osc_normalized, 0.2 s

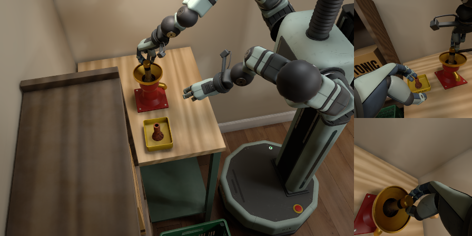R 566 -215 1004, 1 0 -100, 84 -55 1, 13, tips 7 27 103, 20 56 105, 5 51 103, -9 36 47. L 433 -11 1024, 14 -55 -82, -97 -23 -1, 42, tips 13 -12 104, 20 -66 105, 5 -66 105, -9 -34 55. Base. Camera 622 717 1833, -11 -61 -78, -98 20 -2

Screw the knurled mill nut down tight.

[0.000, 0.000, 0.000, 0.000, 0.000, 0.000, 1.00, -0.070, -0.084, 0.031, 0.009, 0.065, 0.019, 0.000, 0.027, 0.011, 0.000, 0.000, 0.000, 0.000, 0.000, 0.000, 0.000, 0.000, 0.000, -0.04, 0.000, 0.000, 0.000, 0.000, 0.000, 0.000, 0.000, 0.000, 0.000, 0.000, 0.000, 0.000, 0.000, 0.000, 0.000]
